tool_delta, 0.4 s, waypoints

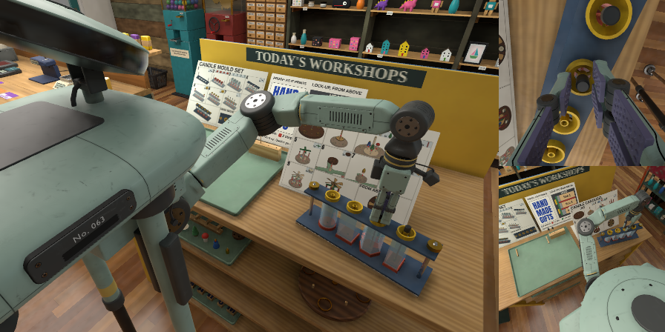R 318 502 530, -2 100 -1, -41 -2 -91, 22. Base. Camera 652, -1 56 83, 100 2 0

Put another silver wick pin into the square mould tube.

R500500495500500500506
